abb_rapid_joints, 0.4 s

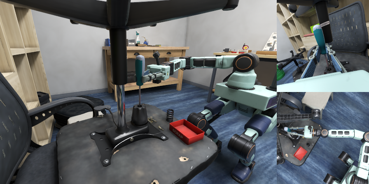R joints 76 95 89 110 -2 -4 86, 700 -36 771, 87 50 1, 50 -87 2, 21. Torso joints 25. Base. Camera 942 390 886, -45 -83 -33, -88 47 0
MoveAbsJ [76.5,94.7,88.8,110.1,-1.9,-3.9,86.0], vmax, fine, tool0;
g_MoveTo 21.3;
Set_torso [25.0];
Set_base [0.0,0.0,0.0];

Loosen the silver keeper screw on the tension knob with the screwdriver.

MoveAbsJ [70.8,92.6,88.3,88.5,-0.3,32.3,86.3], vmax, fine, tool0;
g_MoveTo 0.0;
Set_base [-0.2,0.1,0.0];
